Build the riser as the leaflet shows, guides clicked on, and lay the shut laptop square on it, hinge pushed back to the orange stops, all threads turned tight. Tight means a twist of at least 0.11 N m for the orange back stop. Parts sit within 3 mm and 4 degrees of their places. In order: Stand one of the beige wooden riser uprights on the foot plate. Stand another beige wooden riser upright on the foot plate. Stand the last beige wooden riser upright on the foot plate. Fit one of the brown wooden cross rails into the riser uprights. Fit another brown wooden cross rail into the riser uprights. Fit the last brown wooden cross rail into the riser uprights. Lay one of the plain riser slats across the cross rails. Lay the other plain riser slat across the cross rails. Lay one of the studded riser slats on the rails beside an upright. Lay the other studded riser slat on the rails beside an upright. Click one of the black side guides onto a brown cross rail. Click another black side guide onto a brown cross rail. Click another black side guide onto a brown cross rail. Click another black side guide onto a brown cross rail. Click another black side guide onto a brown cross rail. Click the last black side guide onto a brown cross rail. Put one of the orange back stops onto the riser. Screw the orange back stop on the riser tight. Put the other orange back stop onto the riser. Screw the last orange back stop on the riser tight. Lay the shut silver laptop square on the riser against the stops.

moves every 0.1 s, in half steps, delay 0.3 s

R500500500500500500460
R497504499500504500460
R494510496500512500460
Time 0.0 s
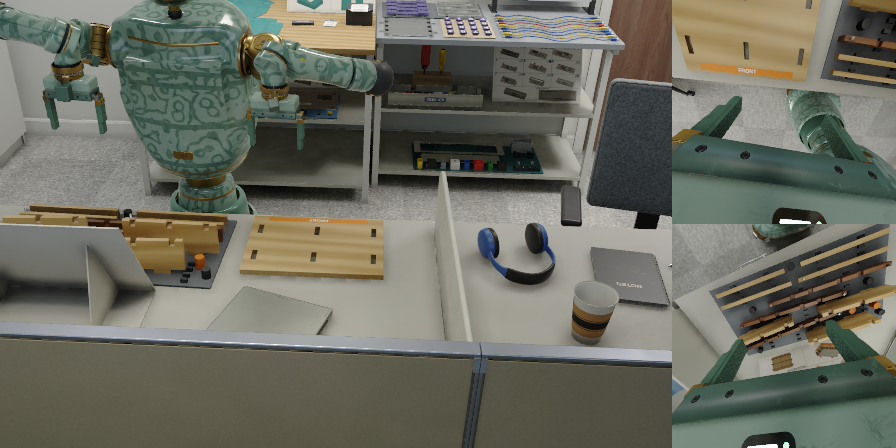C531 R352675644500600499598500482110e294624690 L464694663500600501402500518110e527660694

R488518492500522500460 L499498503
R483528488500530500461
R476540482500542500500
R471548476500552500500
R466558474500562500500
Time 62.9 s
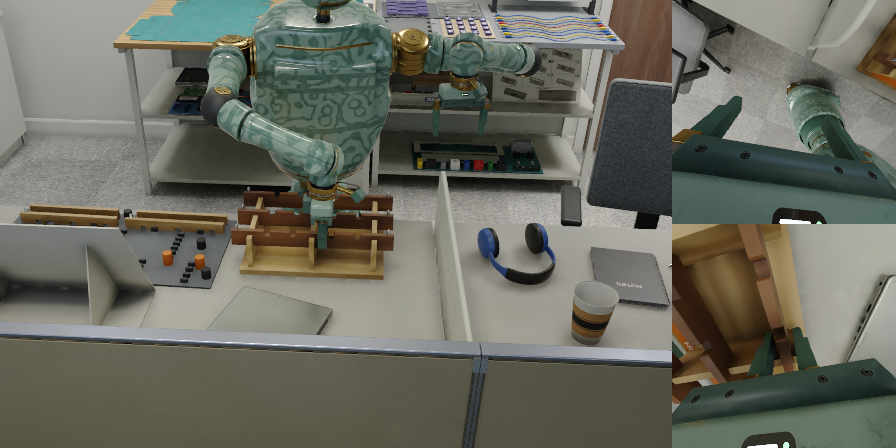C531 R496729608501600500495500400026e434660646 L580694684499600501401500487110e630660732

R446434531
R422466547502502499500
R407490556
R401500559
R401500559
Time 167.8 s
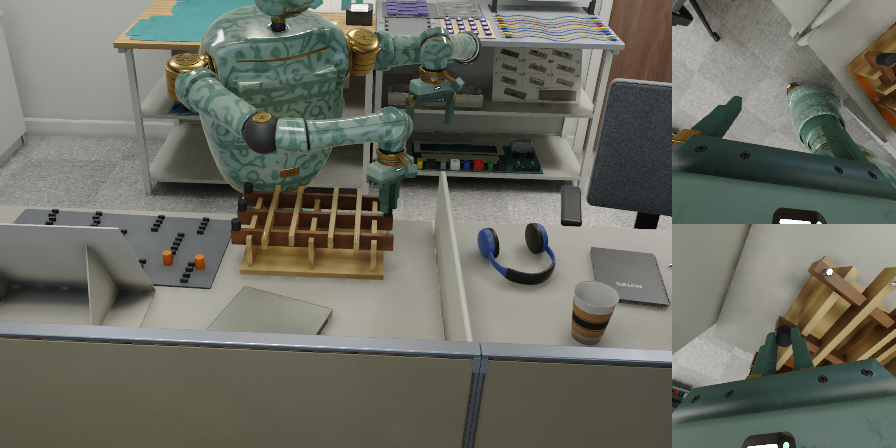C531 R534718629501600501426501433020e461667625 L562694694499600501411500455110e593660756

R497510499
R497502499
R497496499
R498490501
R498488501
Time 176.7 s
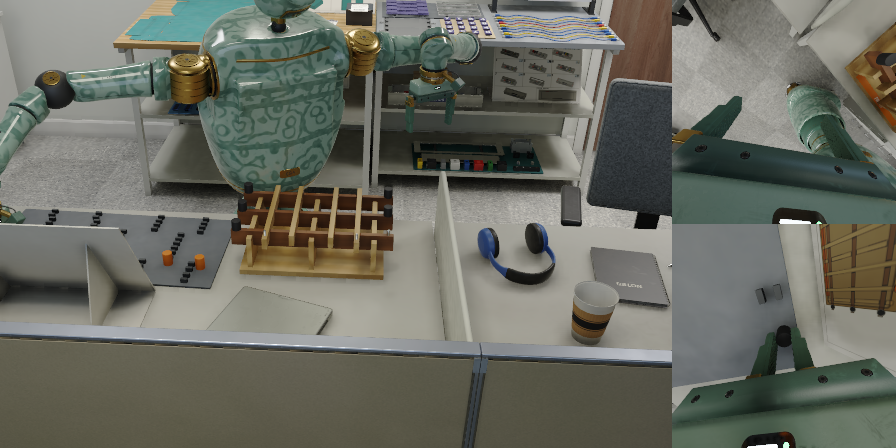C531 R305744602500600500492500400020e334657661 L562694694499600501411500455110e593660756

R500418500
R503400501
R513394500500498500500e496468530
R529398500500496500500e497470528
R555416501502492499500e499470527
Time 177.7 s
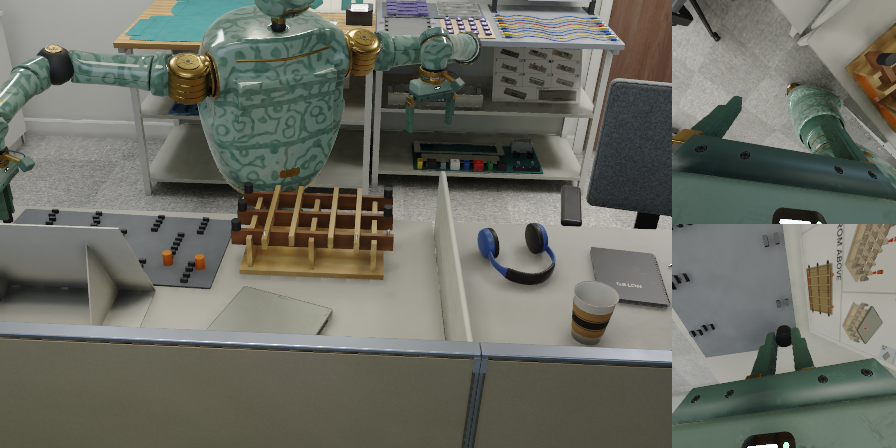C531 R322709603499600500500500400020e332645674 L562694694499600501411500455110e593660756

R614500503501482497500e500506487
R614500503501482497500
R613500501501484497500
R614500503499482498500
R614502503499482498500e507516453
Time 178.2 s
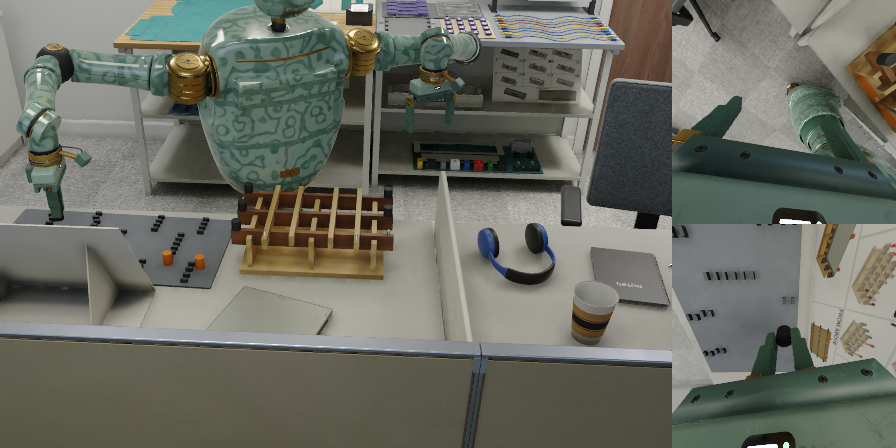C531 R351708603500600500516500401020e332646673 L562694694499600501411500455110e593660756

R612500504502482499500e509522443
R611500502502484499500e517524431
R611500502499484498500
R611500502499482498500
R609500503501482497500
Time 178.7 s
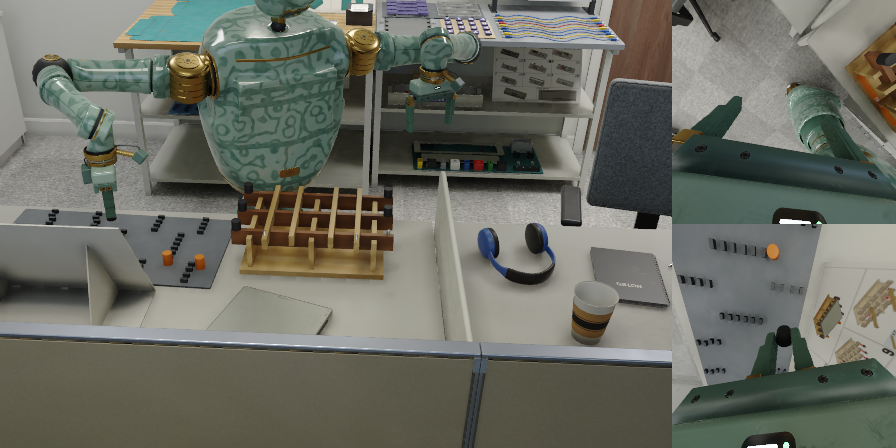C531 R381708604499600500531500405020e335650660 L562694694499600501411500455110e593660756

R609500503502482499500
R611498502500484500500
R611498502499484498500
R611500502499482498500
R608500501499482498500e582522420
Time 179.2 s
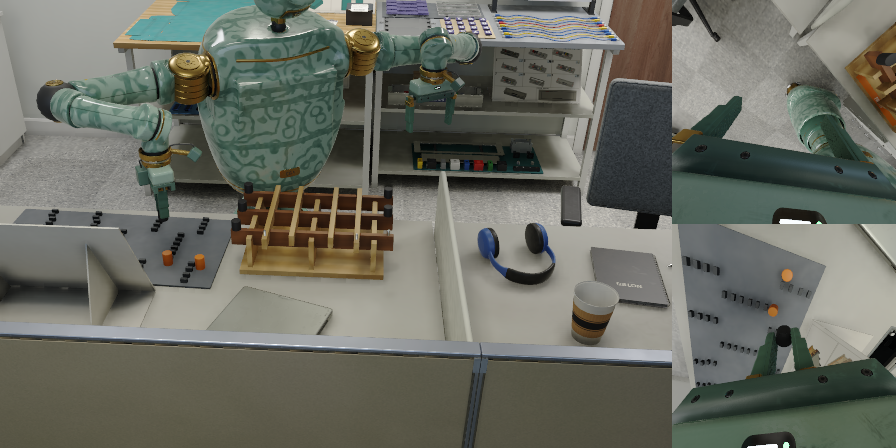C531 R411708604500600500546500411020e346659637 L562694694499600501411500455110e593660756

R608500501499484498500
R608498501499484498500
R609498503500482500500
R611498502499482498500
R611500502499484498500
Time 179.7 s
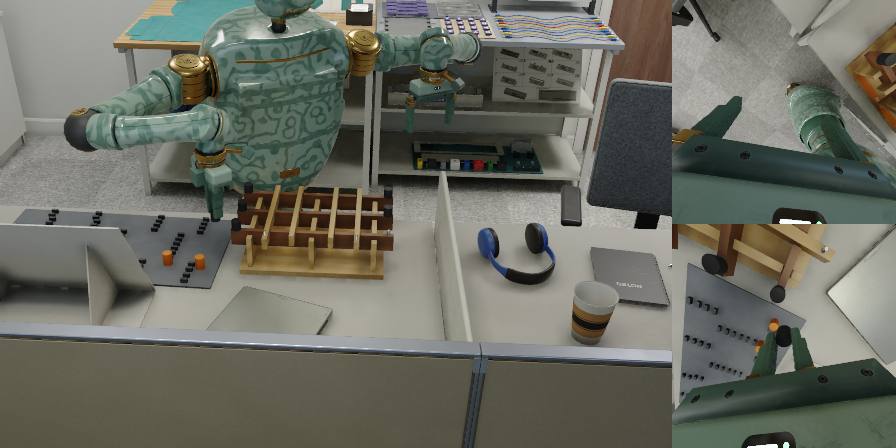C531 R440708605500600500559500419020e369665616 L562694694499600501411500455110e593660756

R609500503499484498500
R608500501499482498500
R610498500499482498500
R610500500499484498500
R610500500499484498500e605500502
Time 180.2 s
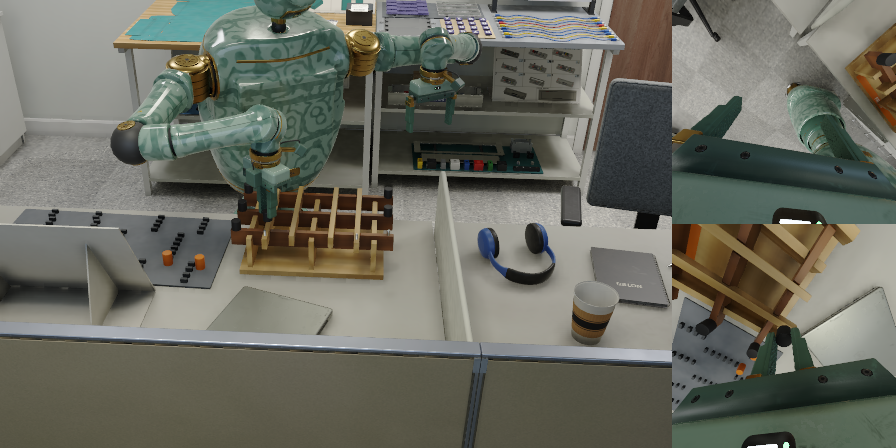C531 R473708605500600501572500431020e398665605 L562694694499600501411500455110e593660756

R610498500499482498500e604500511
R608498501499482498500
R610500500498484496500
R610500500498484496500
R609498498498484496500
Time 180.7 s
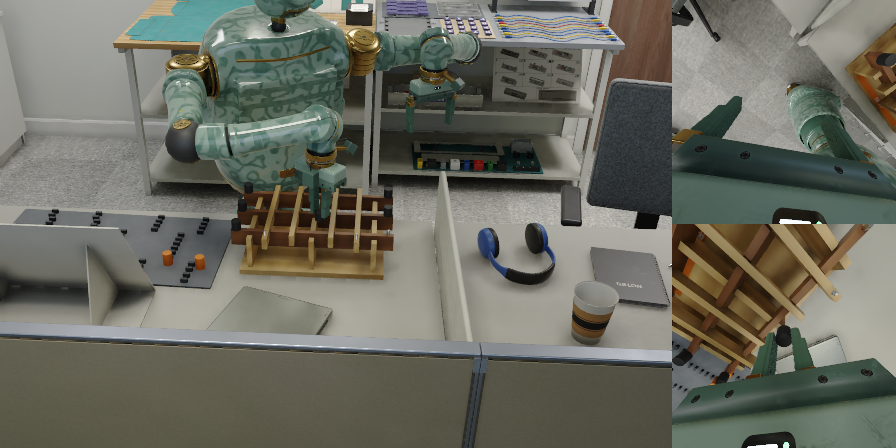C531 R502708606499600501582501443020e428663606 L562694694499600501411500454110e593660756

R607500499499482498500
R600504498499484498500
R570518499498490496500
R536530497498494496500
R511524495
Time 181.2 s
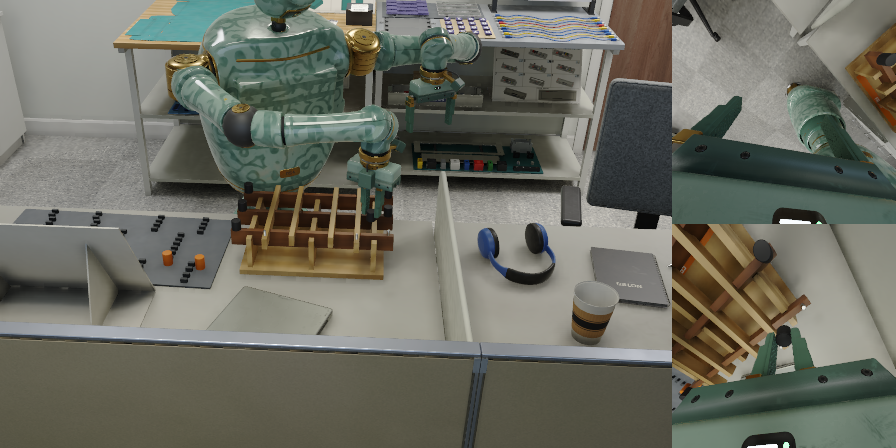C531 R528708607499600502589501455020e457658620 L562694694499600501411500455110e593660756

R503510497
hold
hold
hold
hold
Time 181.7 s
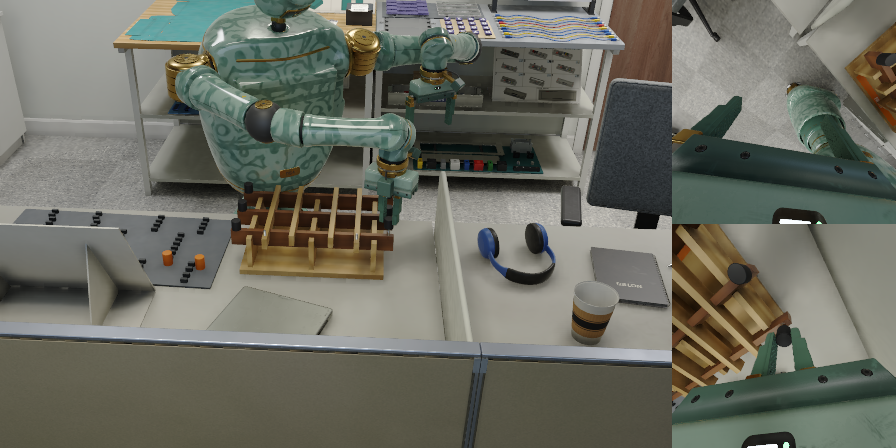C531 R533713607501600501590500457020e462660625 L562694694499600501411500455110e593660756

R497498499
hold
hold
R498498501
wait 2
R499506503498500501500
R499512503
R499514503
R498510501
R498508501
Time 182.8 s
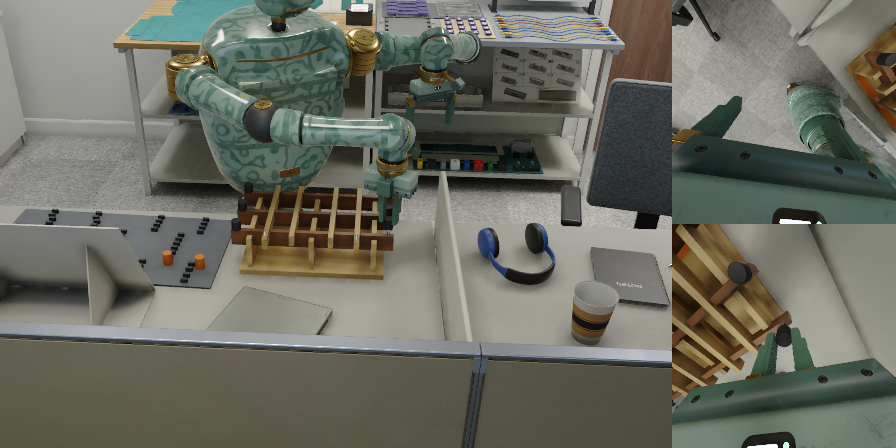C531 R533714607500600500590500457020e462661625 L562694694499600501411500455110e593660756

R498508501
R498512501
R498512501
R498512501
R498510501
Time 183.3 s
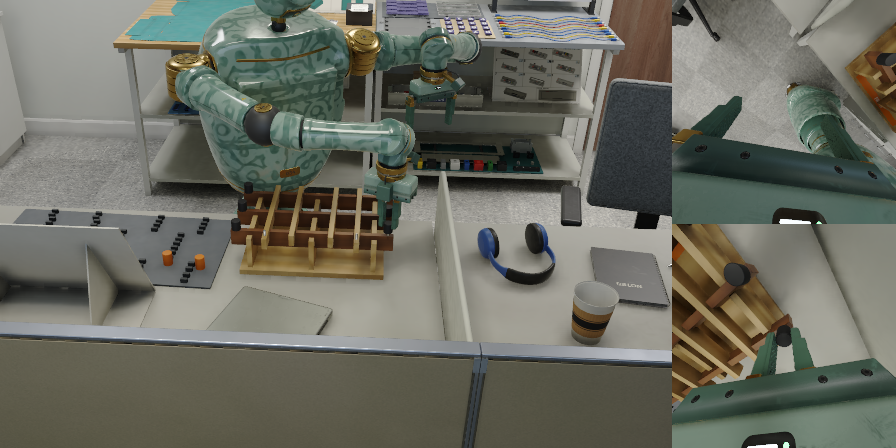C531 R533716607501600500590500457020e462663625 L562694694499600501411500455110e593660756

R498508501
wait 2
R498512501
R498514501
R498518501
R498522501
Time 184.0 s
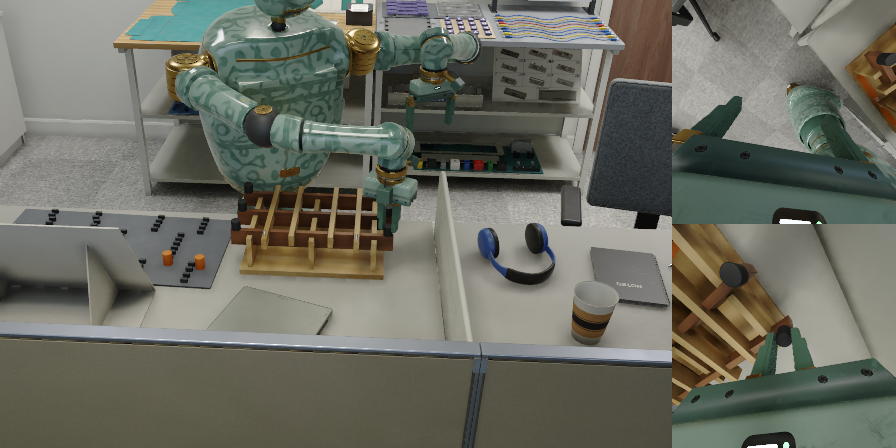C531 R533718607501600500590499457020e462663625 L562694694499600501411500455110e593660756

hold
R497518499
R497510499
R497502499
R498494501e499504498
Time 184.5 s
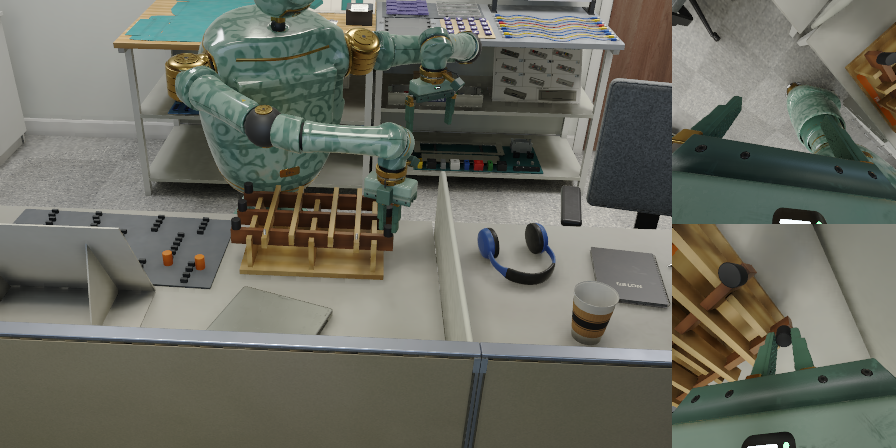C531 R533718607501600499590499457020e462664625 L562694694499600501411500455110e593660756

R498488501
R498488501
hold
hold
hold
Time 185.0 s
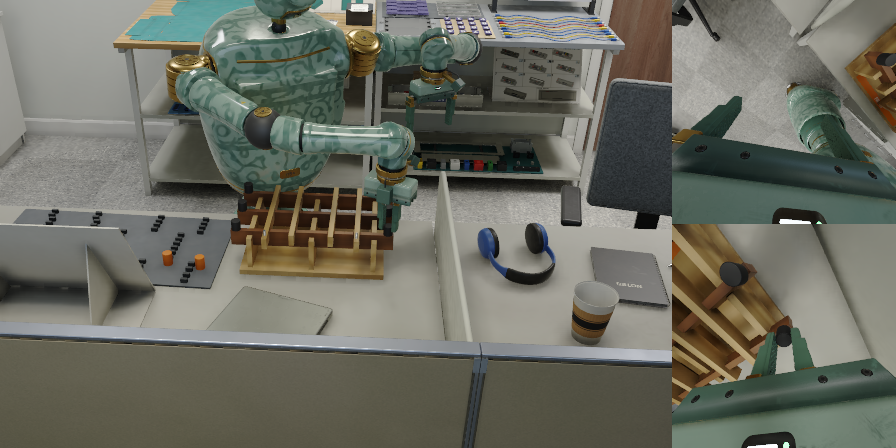C531 R533717607501600500590499457020e462664624 L562694694499600501411500455110e593660756

R498504501
R498508501
R498508501
hold
hold
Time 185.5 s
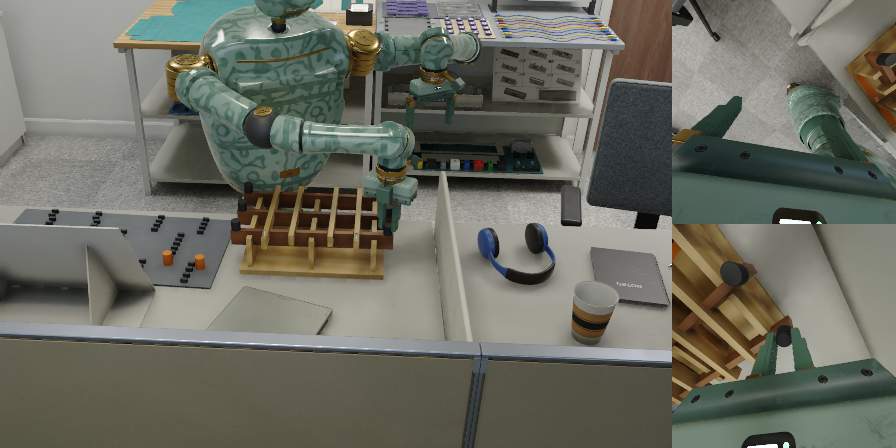C531 R533718607500600500590500457020e462664625 L562694694499600501411500455110e593660756

R498500501500500500518
hold
hold
hold
R500496500
R498474501
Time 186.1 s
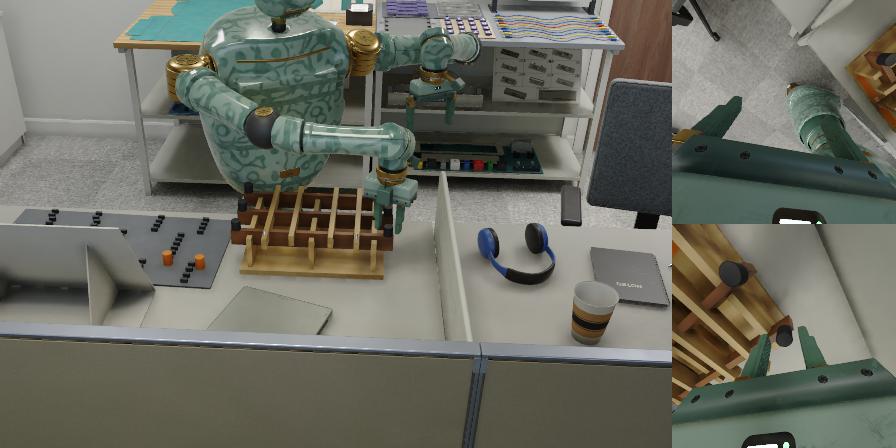C531 R533718607500600500590500457038e462664625 L562694694499600501411500455110e593660756

R489452501
R453456499500496500500
R415472502502492499500
R391490502502490499500
R384498503503490501500e386514444
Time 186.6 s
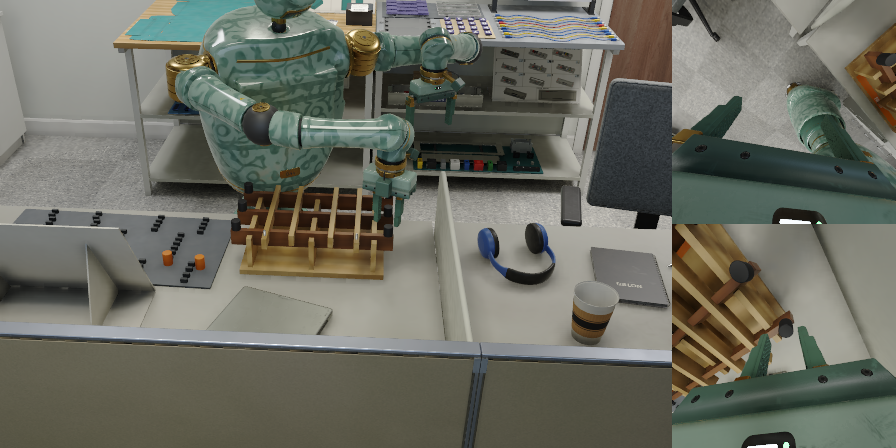C531 R529711607500600499591499458038e457661620 L562694694499600501411499455110e593660756

R385500504502490504500e390514458
R387500504502490504500
R387502504503490501500
R386502502503490501500
R384500503502490504500
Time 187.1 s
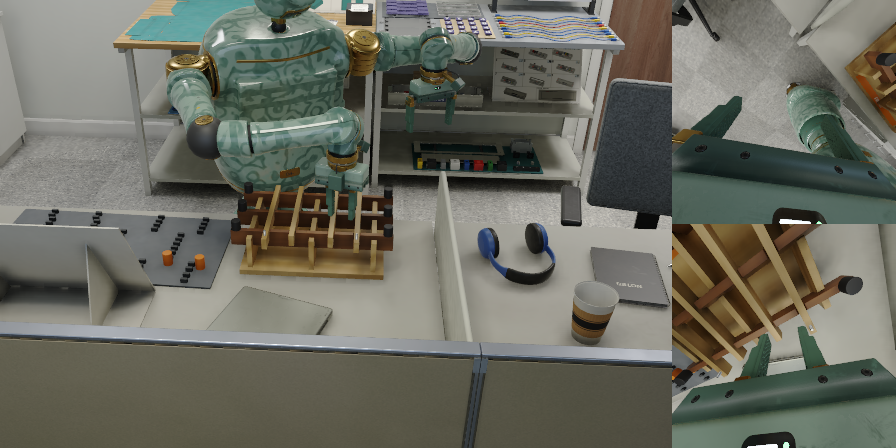C531 R500710607501600499594499467038e427663606 L562694694499600501411499455110e593660756

R387500504502490504500
R387500504503488501500e390502511
R386500502503488501500e388504521
R386500502501490502500
R387500504501490502500
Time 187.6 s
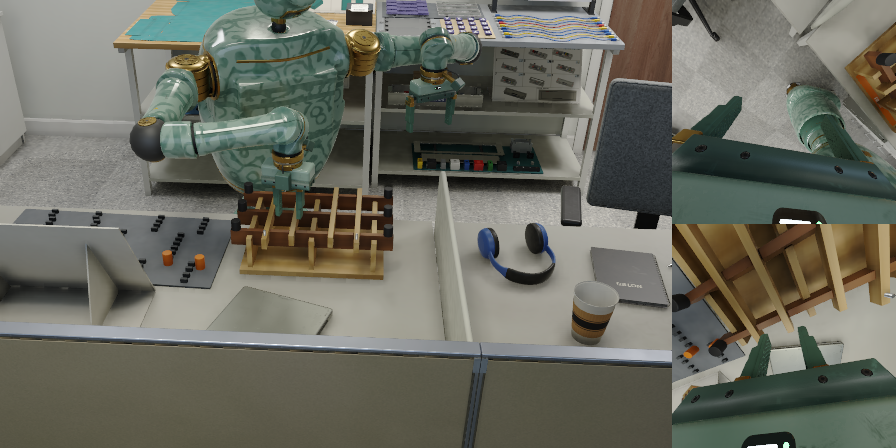C531 R467710607501600500597499477038e397663605 L562694694499600501411499455110e593660756

R387502504501490502500
R388504501501490502500
R391514502501490502500
R398532503501490502500
R419560502501492502500
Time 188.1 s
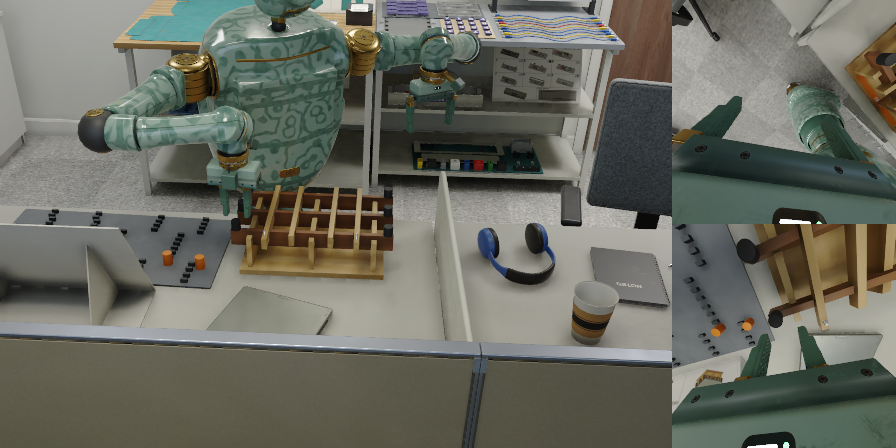C531 R440710607501600499599499485038e368661616 L562694694499600501411499455110e593660756

R445580501
R472576502501498502500
R490558502
R498530501
hold
